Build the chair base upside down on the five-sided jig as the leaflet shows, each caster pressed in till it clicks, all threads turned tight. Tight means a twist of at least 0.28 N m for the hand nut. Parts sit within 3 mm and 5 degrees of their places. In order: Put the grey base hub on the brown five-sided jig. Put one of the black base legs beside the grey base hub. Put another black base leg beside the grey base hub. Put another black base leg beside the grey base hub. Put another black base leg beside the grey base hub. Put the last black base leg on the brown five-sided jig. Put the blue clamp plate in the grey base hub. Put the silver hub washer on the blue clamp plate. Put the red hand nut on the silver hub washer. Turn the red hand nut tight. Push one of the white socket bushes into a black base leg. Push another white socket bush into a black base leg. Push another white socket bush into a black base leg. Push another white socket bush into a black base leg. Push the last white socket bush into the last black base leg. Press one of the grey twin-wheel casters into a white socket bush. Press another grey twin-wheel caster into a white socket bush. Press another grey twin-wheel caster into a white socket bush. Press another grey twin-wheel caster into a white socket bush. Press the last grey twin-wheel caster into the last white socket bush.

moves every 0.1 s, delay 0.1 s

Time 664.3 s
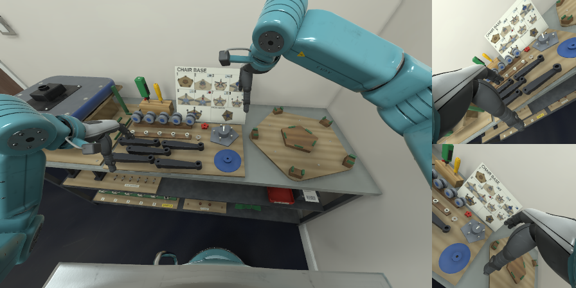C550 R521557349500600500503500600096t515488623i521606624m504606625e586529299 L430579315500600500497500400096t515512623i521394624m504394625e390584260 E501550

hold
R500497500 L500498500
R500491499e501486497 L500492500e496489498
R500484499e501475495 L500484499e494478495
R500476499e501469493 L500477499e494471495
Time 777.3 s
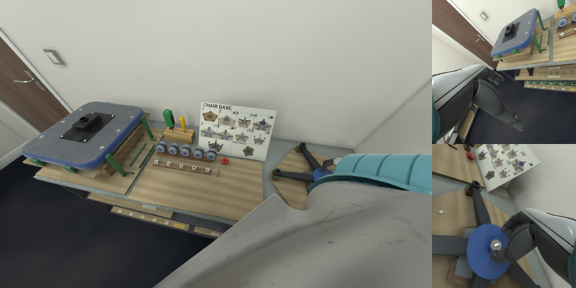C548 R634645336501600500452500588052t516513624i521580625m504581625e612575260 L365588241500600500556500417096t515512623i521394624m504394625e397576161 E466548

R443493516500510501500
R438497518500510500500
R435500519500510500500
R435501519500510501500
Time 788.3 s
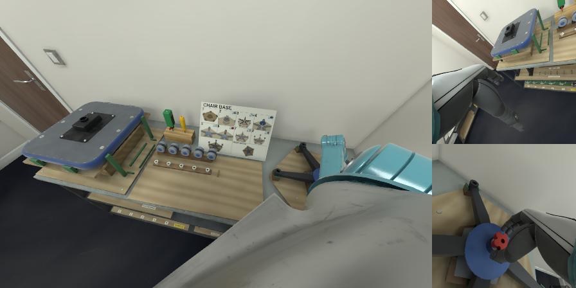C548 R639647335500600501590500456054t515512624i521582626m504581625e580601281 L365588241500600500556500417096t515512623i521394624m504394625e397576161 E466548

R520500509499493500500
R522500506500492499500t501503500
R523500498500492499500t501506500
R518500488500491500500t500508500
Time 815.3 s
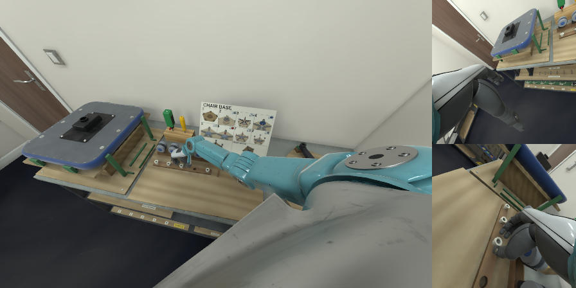C548 R451662361499600500407499536031t515524624i521570625m504570625e524591308 L365588241500600500556500417096t515512623i521394624m504394625e397576161 E466548

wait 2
R500500500
Rt500502500i500498500m500497500
Rt500505500i500496500m500495500
Rm500495500
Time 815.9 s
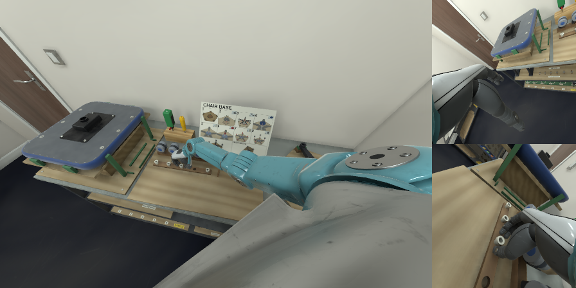C548 R451663361499600500407499536030t515524624i521569625m504569625e522590308 L365588241500600500556500417096t515512623i521394624m504394625e397576161 E466548

Rt500504500i500496500m500494500
Rt500504500i500496500m500494500
Rt500504500i500496500m500494500
Ri500496500m500494499
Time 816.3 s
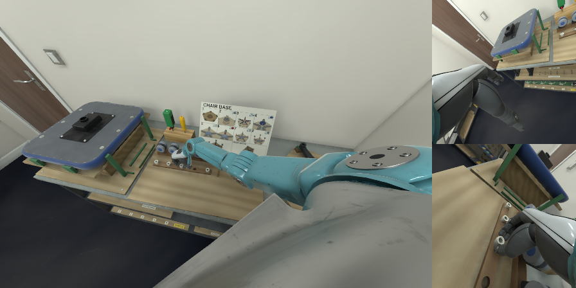C548 R451663361499600500407499536019t515529624i521564625m504562626e522590308 L365588241500600500556500417096t515512623i521394624m504394625e397576161 E466548

Rt500499500i500496500
Rt500501500i501500500m500499500
Rt501508498i500498499m500498499
Rt501515496i500495498m500497499
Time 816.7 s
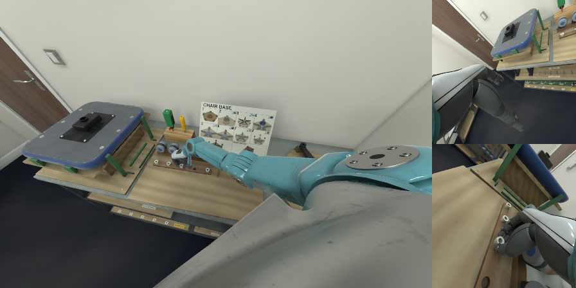C548 R451663361499600500407499536016t515529625i521561625m504558625e522590308 L365588241500600500556500417096t515512623i521394624m504394625e397576161 E466548

Rt501517495i499491497m501495498
R500499500t501514495
R500492500t500512496m501494497
R500482500t500509498i499493498m500495498
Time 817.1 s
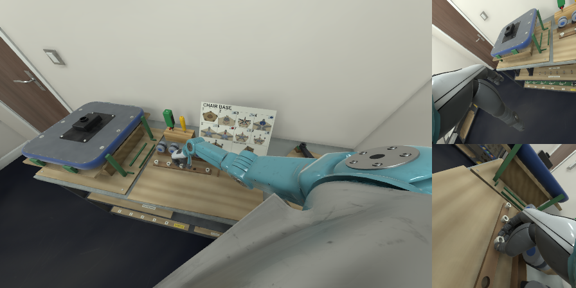C548 R451663361499600500407499536012t516533624i521562625m504559626e523590308 L365588241500600500556500417096t515512623i521394624m504394625e397576161 E466548

R501472500
R504464501500501500500
R517461505500505500500t500511497i500494498e528505505
R532462510499509500500t500513496i500493498m500495498e537506505
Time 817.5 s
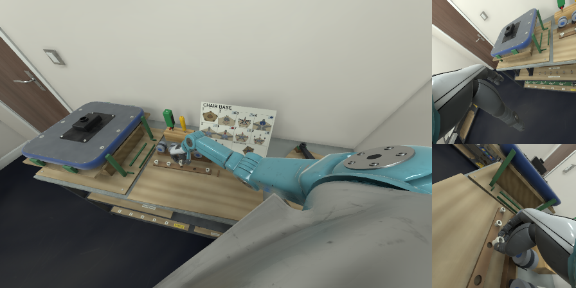C548 R452652361499600501407499536013t515532624i521561625m504558626e528592308 L365588241500600500556500417096t515512623i521394624m504394625e397576161 E466548

R546467512499512500500t501514496i500492498
R555471512500515500500t501515495i499491497m500494497
R560474511500517500500
R562478508499518500500
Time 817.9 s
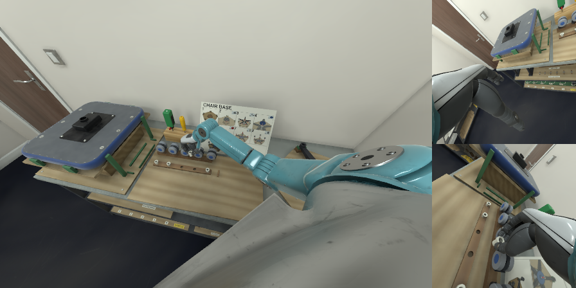C548 R466639365499600500413499549012t515532624i521561625m504558626e546595308 L365588241500600500556500417096t515512623i521394624m504394625e397576161 E466548

R564482504499519500500i500491497
R565484500500519500500
R565486496500519499500
R565489492500519499500
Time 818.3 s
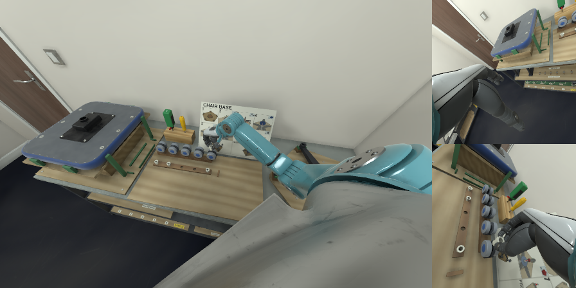C548 R496629368499600500432499573012t515532624i521561625m503558625e566597303 L365588241500600500556500417096t515512623i521394624m504394625e397576161 E466548

R564492488499520500500
R565493487499520500500e535498465
R565496489500520500500
R566498492500520499500
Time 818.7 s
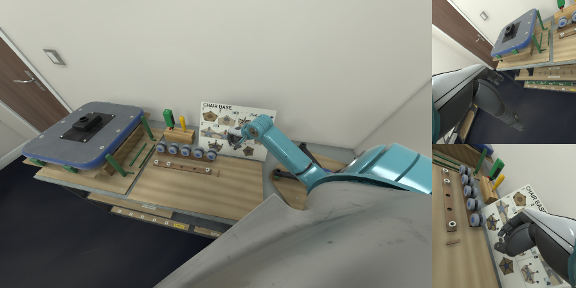C548 R524625363499600500455499589012t515532624i522561625m503558625e583596290 L365588241500600500556500417096t515512623i521394624m504394625e397576161 E466548

R566501498500520499500
R566504507500519499500
R563507518499518500500
R560509527499516500500
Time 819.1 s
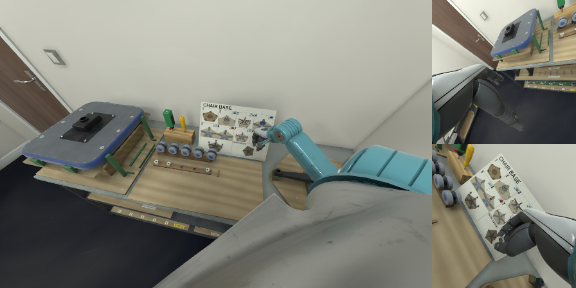C548 R552625363499600501482499598012t515532624i522561625m503558625e593594277 L365588241500600500556500417096t515512623i521394624m504394625e397576161 E466548

R555511535500514499500
R551512541500513499500
R546514546501511499500
R542518549501510499500
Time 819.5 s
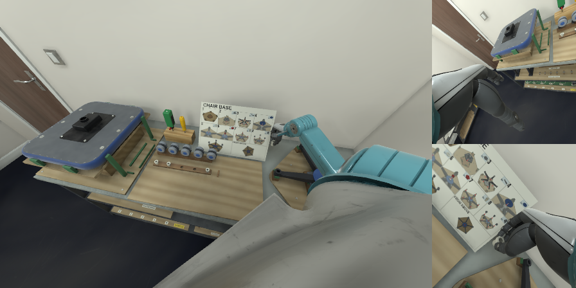C548 R573629374499600500502500600012t515532624i522561625m503558625e594591283 L365588241500600500556500417096t515512623i521394624m504394625e397576161 E466548

R537523549500509500500
R532526546500507500500
R522528534501504499500
R512526520501502499500
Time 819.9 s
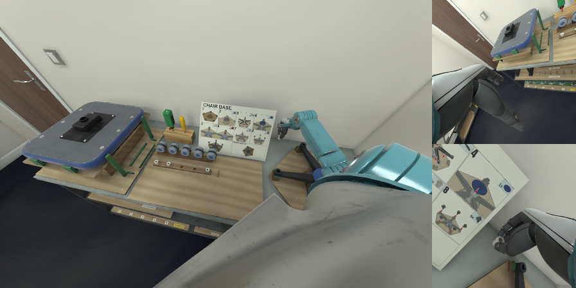C548 R592638396498600500517501599012t515532624i522561625m503558625e589587300 L365588241500600500556500417096t515512623i521394624m504394625e397576161 E466548

R505516509501501499500
R501506503
Rt500512496i499492497m501495498
Rt499510497i499494498m501496499
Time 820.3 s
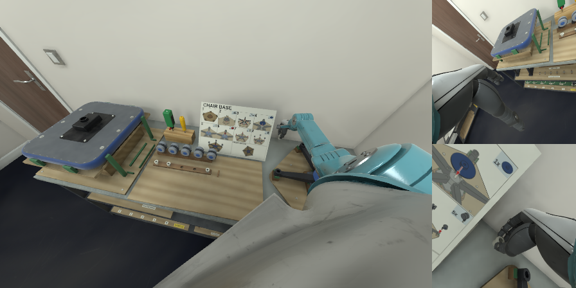C548 R595645402499600501519500598012t515532624i522561625m503558625e585585307 L365588241500600500556500417096t515512623i521394624m504394625e397576161 E466548

hold
B494494500
B484484500
B473473500
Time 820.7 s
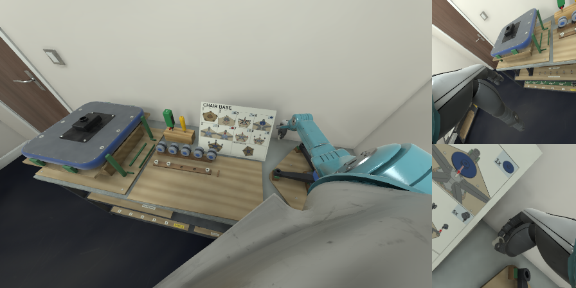C548 R596645401500600501519499598013t514532624i521561625m504559626e586585306 L365588241500600500556500417096t515512623i521394624m504394625e398576161 E466548

B465466500
B461462500
B462462500
B467466500
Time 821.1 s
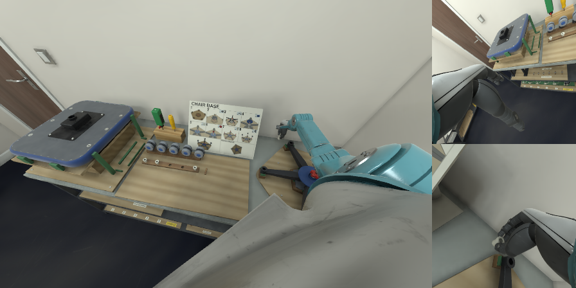C548 R595645402500600501519499598013t514532624i521561625m504559626e585585306 L364588241500600500556500417096t515512623i521394624m504394625e396576161 E466548

B474475500
Rt502510497m501494497 B485485500
hold
hold
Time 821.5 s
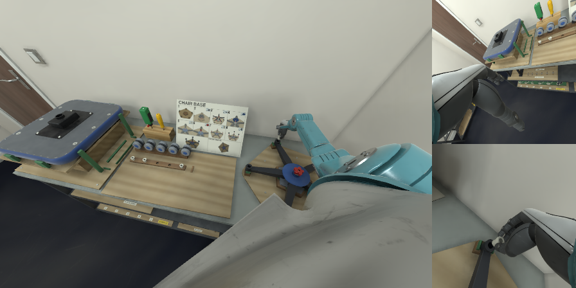C548 R595646402499600501519499598013t514532624i521561625m504559626e584585307 L364587241499600500556500417096t515512623i521394624m504394625e395576161 E466548

hold
hold
hold
Rt500511497m500496498
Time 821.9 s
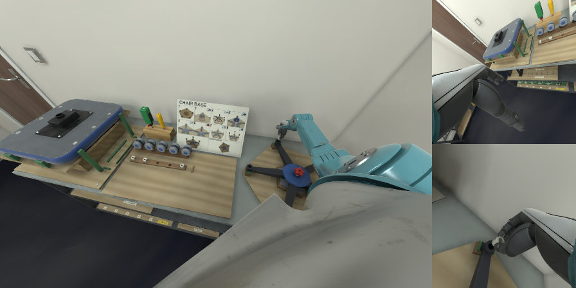C548 R595645402500600501519499598013t515531624i521561625m505558625e585585306 L365588241500600500556500417096t515512623i521394624m504394625e397576161 E466548

hold
hold
hold
hold
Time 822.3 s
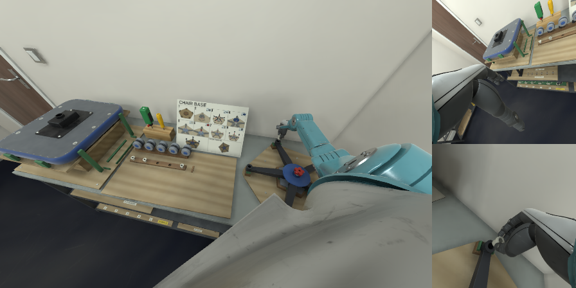C548 R595645401500600501519499598013t515532624i521561625m504559625e585585306 L365588241500600500556500417096t515512623i521394624m504394625e397576161 E466548

R499503499499500500500
R499506498
R499508498
R499508499
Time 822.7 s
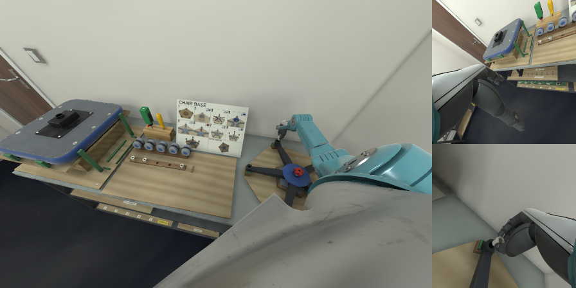C548 R595646401500600500519500598013t515532624i521561625m504559625e585585307 L365588241500600500556500417096t515512623i521394624m504394625e397576161 E466548

R499510500
R500512500
R500511500
R500510500
